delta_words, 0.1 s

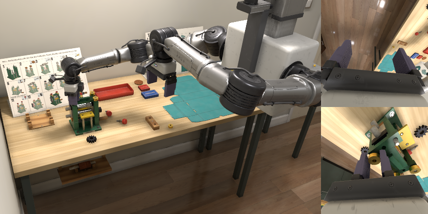R -348 863 1358, 2 100 0, 6 0 100, 25. L 40 580 1039, 0 100 0, -58 0 82, 94. Base. Camera 1043, 4 54 84, 100 -7 0

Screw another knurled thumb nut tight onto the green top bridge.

R left 1 up 1 open 10 L right 0 B500500500
